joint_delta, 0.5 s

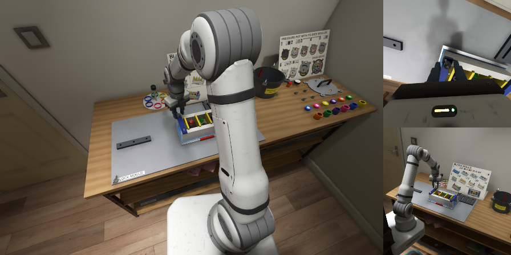R joints -17 26 106 0 48 -17, 547 153 119, 0 0 -100, 57 -82 0, 33. Torso joints 452. Base. Camera 0 143 678, 63 -6 -77, -10 -99 0

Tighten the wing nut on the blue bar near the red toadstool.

R505515474500511500509 B500500500
